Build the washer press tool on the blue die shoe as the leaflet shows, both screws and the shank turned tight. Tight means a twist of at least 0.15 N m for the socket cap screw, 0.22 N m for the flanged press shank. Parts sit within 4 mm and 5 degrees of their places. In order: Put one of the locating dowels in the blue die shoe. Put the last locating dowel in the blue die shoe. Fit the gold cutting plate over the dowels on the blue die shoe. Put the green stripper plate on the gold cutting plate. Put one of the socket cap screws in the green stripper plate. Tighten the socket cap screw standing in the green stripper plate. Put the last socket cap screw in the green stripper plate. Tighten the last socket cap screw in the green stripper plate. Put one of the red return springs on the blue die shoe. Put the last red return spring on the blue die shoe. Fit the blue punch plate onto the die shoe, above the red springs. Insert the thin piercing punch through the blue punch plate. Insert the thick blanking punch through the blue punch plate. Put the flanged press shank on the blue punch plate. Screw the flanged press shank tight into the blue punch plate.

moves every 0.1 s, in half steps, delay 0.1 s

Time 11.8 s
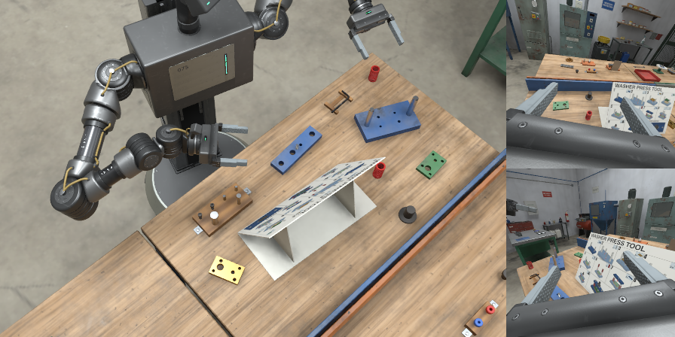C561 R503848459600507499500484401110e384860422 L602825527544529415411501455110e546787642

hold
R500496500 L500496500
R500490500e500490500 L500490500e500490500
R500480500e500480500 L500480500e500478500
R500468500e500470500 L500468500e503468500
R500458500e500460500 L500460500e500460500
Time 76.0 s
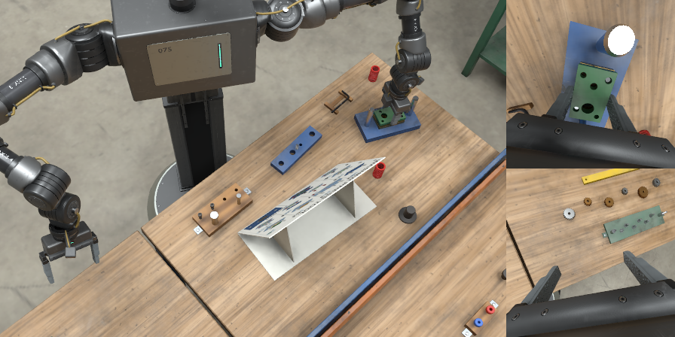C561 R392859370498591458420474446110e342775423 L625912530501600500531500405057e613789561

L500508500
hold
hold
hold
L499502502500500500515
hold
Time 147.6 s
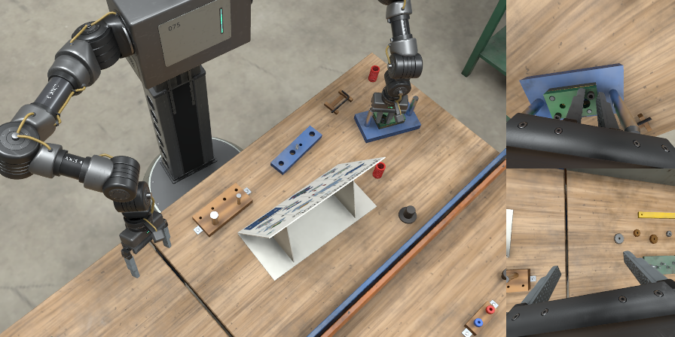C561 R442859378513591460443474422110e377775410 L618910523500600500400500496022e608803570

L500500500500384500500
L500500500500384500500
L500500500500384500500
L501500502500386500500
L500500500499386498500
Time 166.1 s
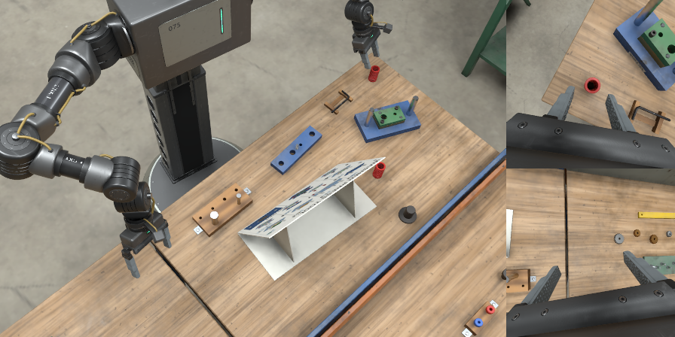C561 R442859377513591460443474422110e377775410 L613904582536591477445501416055e570801645

hold
L506510494
L510520490498498501500
L512528489
L515532489e544494463
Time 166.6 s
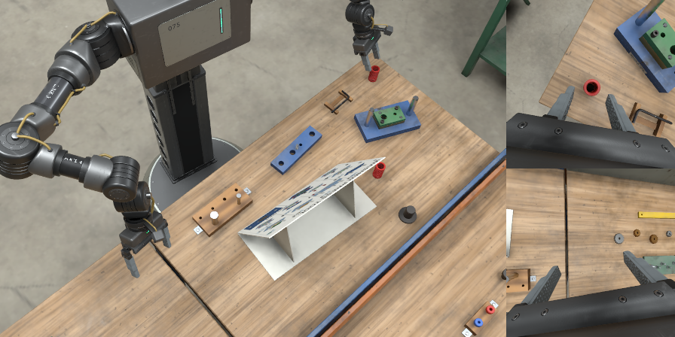C561 R442859378513591460443474422110e377775410 L614906581536591477446500416055e572802643

L515532489e573468435
L512532489e576468427
L507528492e552484445
L506518494e528496468
Le513498483
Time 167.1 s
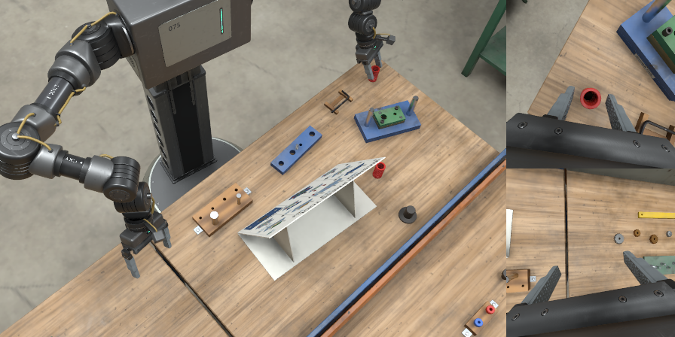C561 R442859377513591460443474422110e377775410 L618914579535591477446500416055e587797630

L500502500
hold
L500500500500500500460
L500498500501500502460
L500498500500500500460
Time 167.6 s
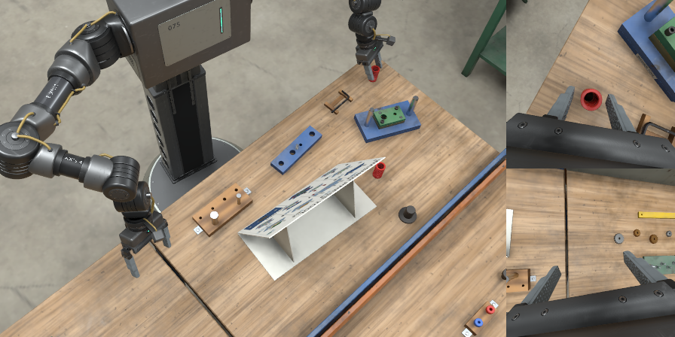C561 R442859378513591460443474422110e377775410 L618915579535591477446500416052e589797627

L500500500500500500460
L498500501500500500468
hold
hold
hold
Le508496493
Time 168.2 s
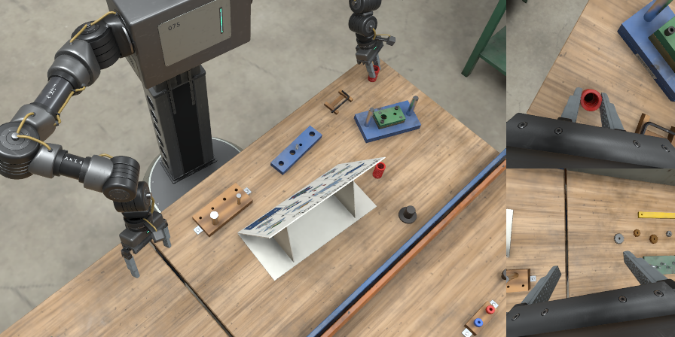C561 R442859378513591460443474422110e377775410 L618915578535591477446500416031e589797627

hold
hold
hold
hold
L501478495
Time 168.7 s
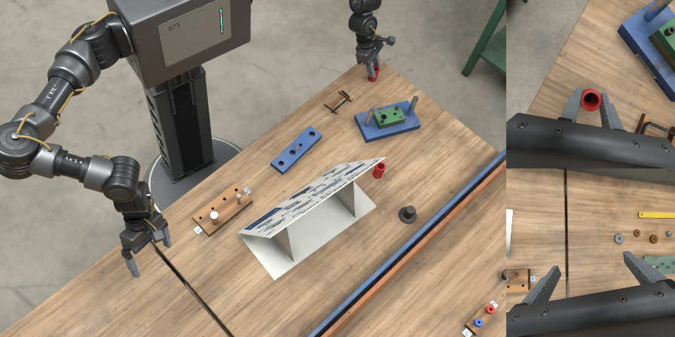C561 R442859378513591460443474422110e377775410 L618915578535591477446500416031e589796627

L507454489500498500500e481484527
L520436470500496500500e488478519
L530430453500492500500e499486503
L539430436500490500500
L544436429500490500500
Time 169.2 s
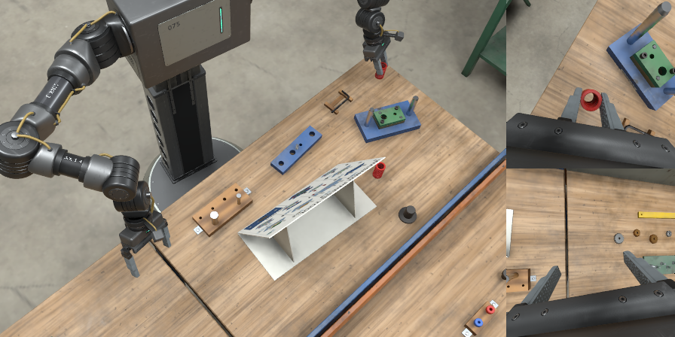C561 R442859378513591460443474422110e377775410 L622901571536591478449499414031e587793630

L550442426500490500500
L551444425502490499500
L550448423502490499500
L549452421500488500500
L548460422500490500500
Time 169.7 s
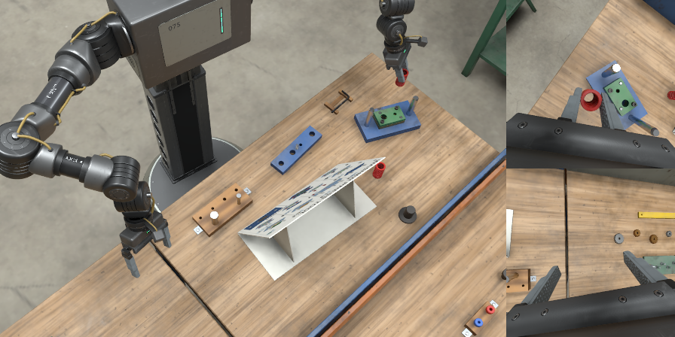C561 R442859378513591460443474422110e377775410 L635886551538591482457500410031e595794619

L544468428500492500500
L534484443499494498500
L524498461
L512502481
hold
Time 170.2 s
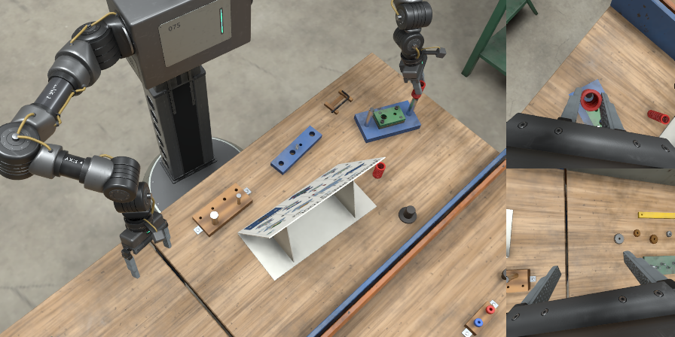C561 R442859377513591460443474422110e377775410 L645882536539591484463499407031e602795603

hold
hold
hold
L499502498
L498504497
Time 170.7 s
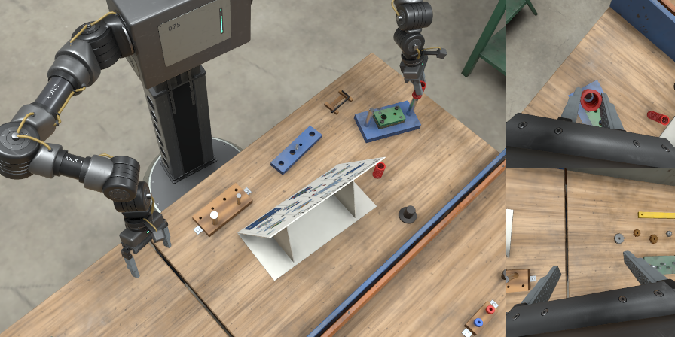C561 R442859378513591460443474422110e377775410 L645882536539590484462499407031e603795603

L499508498
L500510500
L498514501
L498520501
L500528500
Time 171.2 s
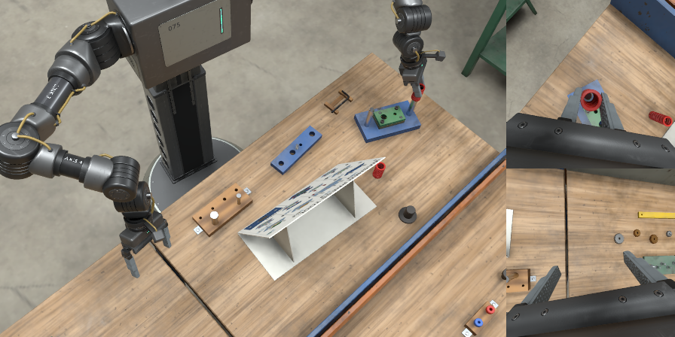C561 R442859378513591460443474422110e377775410 L645885536539591484462499407031e603796602

L500538500
L500546500e505508481
L498550501
L498550501500500500500
L498554501
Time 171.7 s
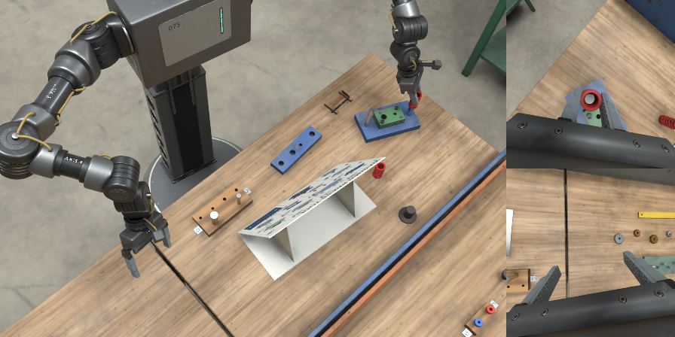C561 R442859378513591460443474422110e377775410 L645896536539591484463499407031e604798598

L500546500
L498538501
L498528501
L498520501
L498512501
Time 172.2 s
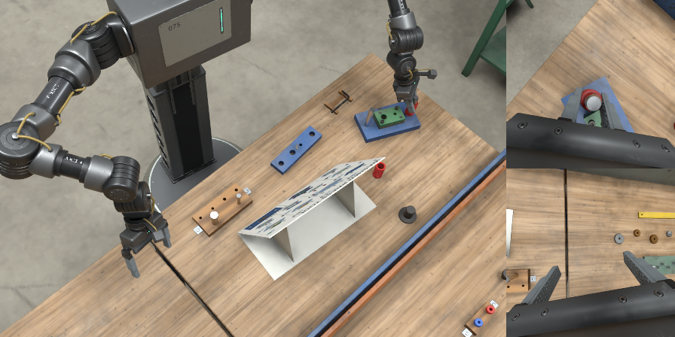C561 R442859378513591460443474422110e377775410 L645907536539591484462500407031e605803594

L498508501
hold
hold
L499502498500500500515
hold
L500500500
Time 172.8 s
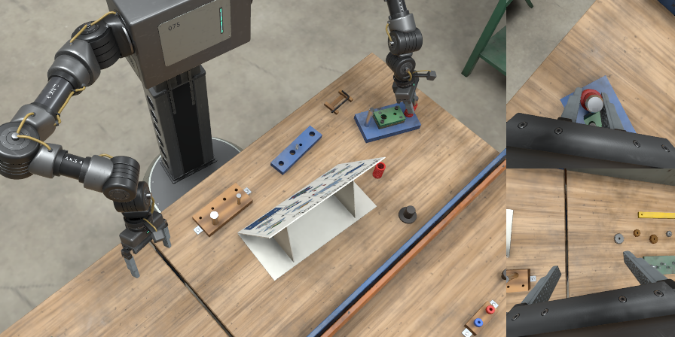C561 R442859378513591460443474422110e377775410 L645909536539591484463500407035e605804593

hold
L498494501
L489474504
L477452508
L462432506500502500500
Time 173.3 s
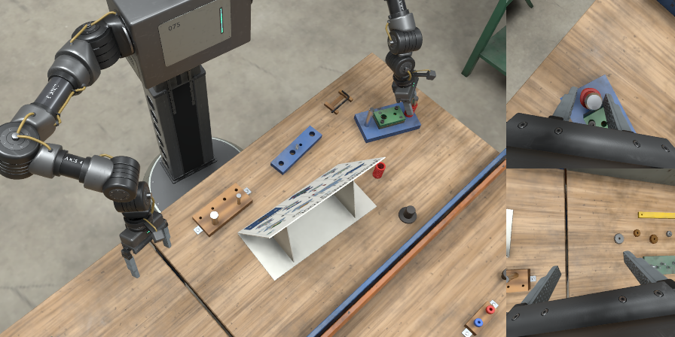C561 R442859377513591460443474422110e377775410 L644907536539591484463500407046e605803594

L446420499502506499510
L424428484503510501500
L410446468503514501500
L405464451503516498500
L408478435503516498500e522496434
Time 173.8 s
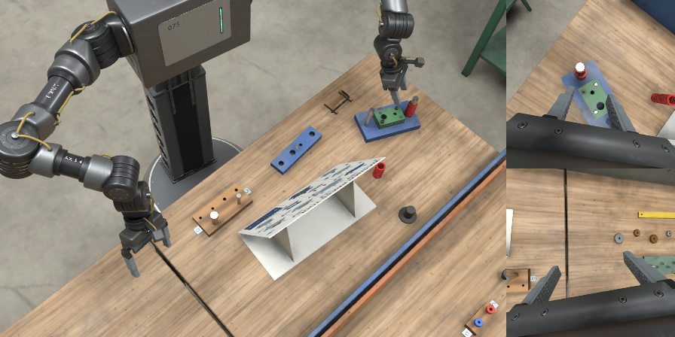C561 R442859378513591460443474422110e377775410 L628889534538591482457501410056e603797602

L415490420501516502500
L428500410499516503500
L442512399498516501500
L457520393498516501500
L477530391499516503500
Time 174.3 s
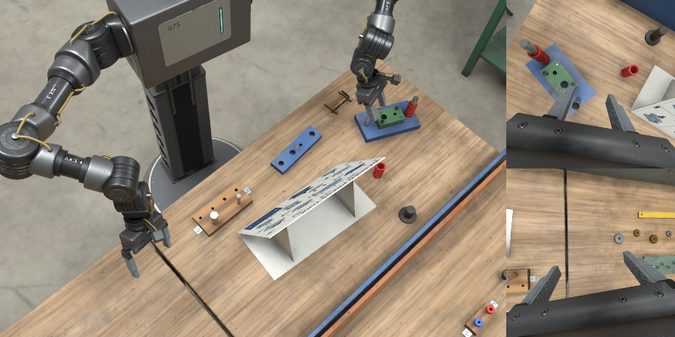C561 R442859378513591460443474422110e377775410 L607887513536590477444501417056e608799580

L494538393498516501500
L509548403500516500500e492526422
L518552416500514500500e489528433
L521550440e491528457
L519542464497504499500e493522476
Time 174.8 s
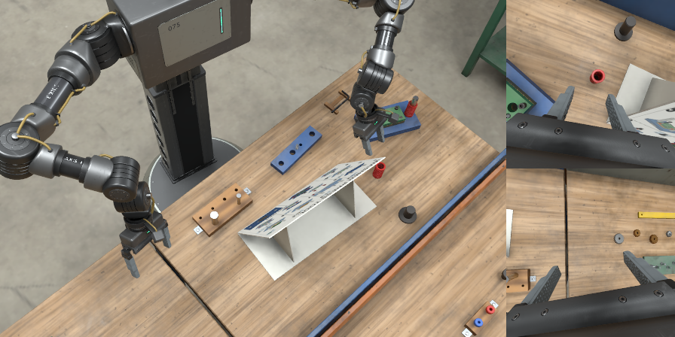C561 R442859377513591460443474422110e377775410 L606898486531591473433501426056e607806556

L513524486e496510489
Le500502500
L501498502500500500500
hold
hold
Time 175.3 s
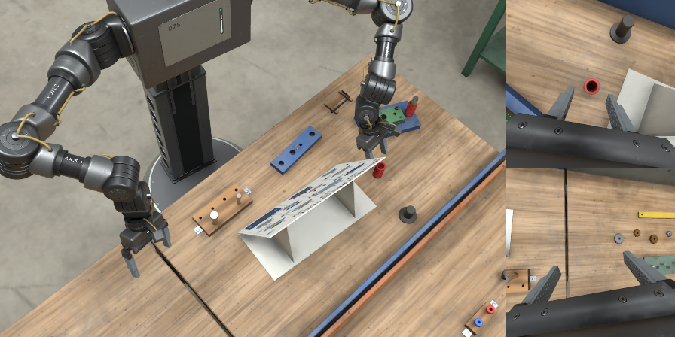C561 R442859378513591460443474422110e377775410 L609904482531591471432500427056e606808552

L503514494
L508530491
L513542486
L515544487
L512536489
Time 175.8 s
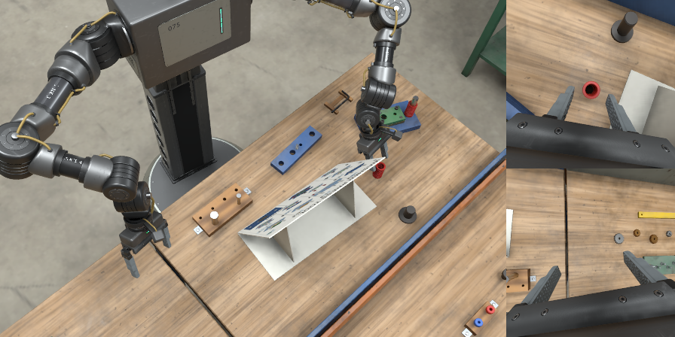C561 R442859378513591460443474422110e377775410 L610909480531591471432500427056e604812550

L508524493
L504512495
hold
hold
L498500501500502500460
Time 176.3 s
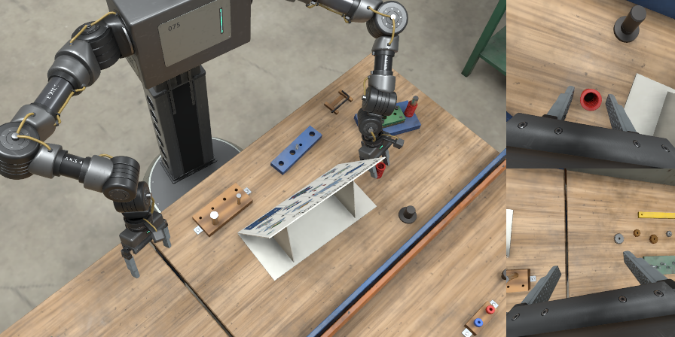C561 R442859378513591460443474422110e377775410 L612915478531591471432500427056e603815548

L500500500500500500460
L500500500500500500460
L500498500500500500460
L498498501500500500464
hold
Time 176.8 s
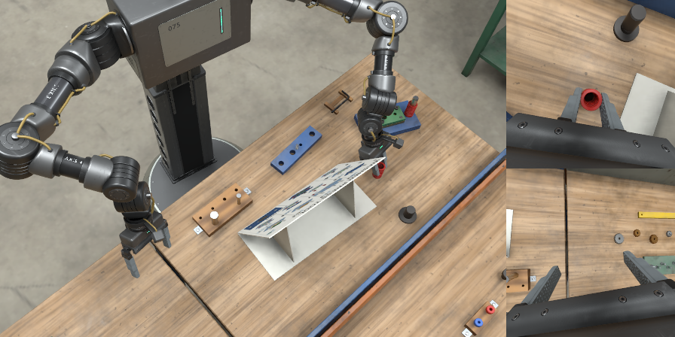C561 R442859377513591460443474422110e377775410 L612915478531591471432500427031e603815548

L500500500
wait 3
L500476504
L498452513500498500500
L496434530500494500500
L494426550500492500500
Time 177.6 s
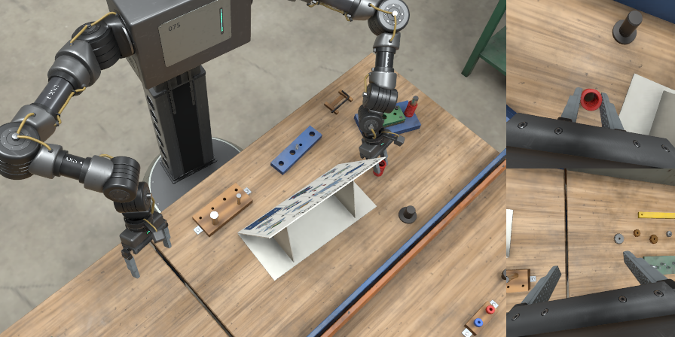C561 R442859377513591460443474422110e377775410 L612910479531591471432500427031e604813550

L492424567500490500500
L491428577500490500500
L491432581500490500500
L489438582501490502500
L490442587503488501500
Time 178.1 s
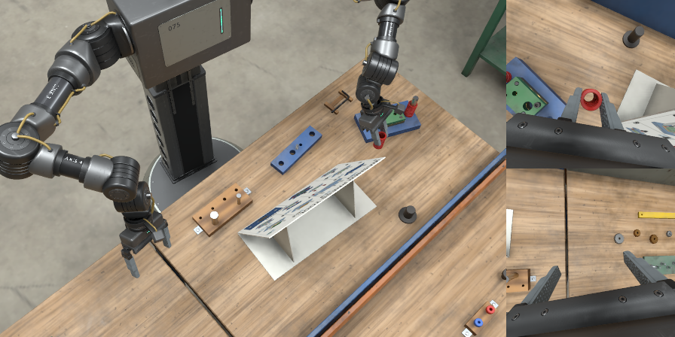C561 R442859378513591460443474422110e377775410 L610892496534590473438500421031e608802566

L489448589502488499500e498466568
L489458589500490500500
L488474583500492500500
L490496563500494500500
L495514540
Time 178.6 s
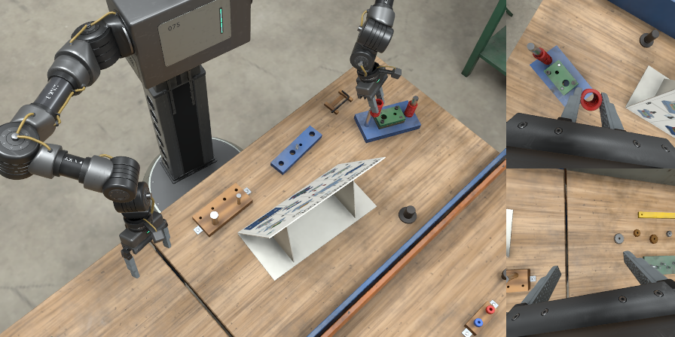C561 R442859378513591460443474422110e377775410 L607880518536590477445500416031e607795586

L498516517
hold
L500500500
hold
hold
